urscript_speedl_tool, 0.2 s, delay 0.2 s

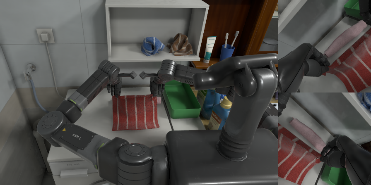R 97 619 866, 0 100 0, -20 0 98, 0, tips 16 46 124, 21 62 125, 5 46 125, -13 47 122, -28 49 109. L -89 620 856, 0 100 0, -7 0 -100, 0, tips 12 -41 125, 21 -52 126, 3 -53 126, -12 -47 122, -28 -49 109. Base. Camera 786, 2 58 82, 100 -3 0

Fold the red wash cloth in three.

speedl(in_tool([-0.011, 0.073, 0.072, 0.00, 0.00, 0.00]), a=5) # right
rq_move(255) # right
set_thumb([0.000, 0.000, 0.000]) # right
set_index([0.000, 0.000, 0.000]) # right
set_middle([0.000, 0.000, 0.000]) # right
set_ring([0.000, 0.000, 0.000]) # right
set_little([0.000, 0.000, 0.000]) # right
speedl(in_tool([-0.012, -0.079, 0.073, 0.00, 0.00, 0.00]), a=5) # left
rq_move(255) # left
set_thumb([0.000, 0.000, 0.000]) # left
set_index([0.000, 0.000, 0.000]) # left
set_middle([0.000, 0.000, 0.000]) # left
set_ring([0.000, 0.000, 0.000]) # left
set_little([0.000, 0.000, 0.000]) # left
set_base([0.000, 0.000, 0.00])
